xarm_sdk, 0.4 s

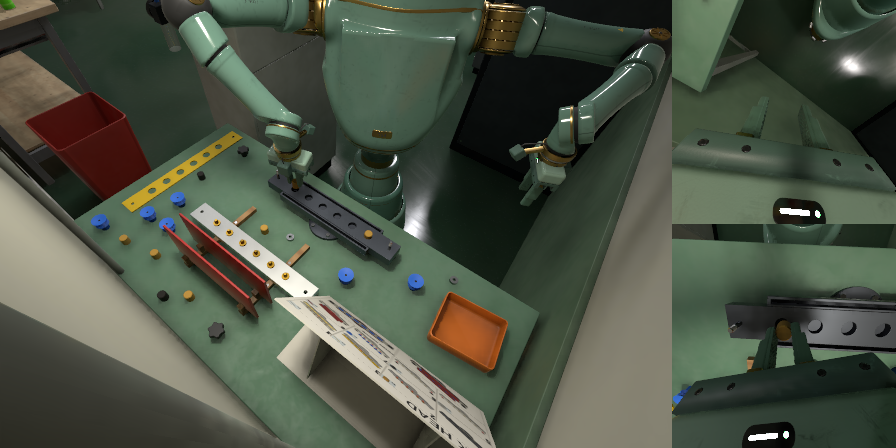R 328 -228 948, -13 2 -99, 23 97 -1, 20. L 342 374 1031, 0 0 -100, -100 8 0, 42. Base. Camera 964 -22 1657, -58 -8 -81, -16 99 2
right.set_servo_cartesian([327.8, -228.3, 947.7, -179.7, -7.3, 166.4])
right.set_gripper_position(158)
left.set_servo_cartesian([341.5, 373.8, 1030.5, -179.8, -0.1, -94.6])
left.set_gripper_position(328)
base.move(0.0, 0.0, 0.0)

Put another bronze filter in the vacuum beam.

right.set_servo_cartesian([327.3, -230.4, 943.1, -179.6, -7.3, 166.5])
right.set_gripper_position(0)
left.set_servo_cartesian([341.4, 373.8, 1030.4, -179.8, -0.1, -94.6])
base.move(0.0, 0.1, 0.0)
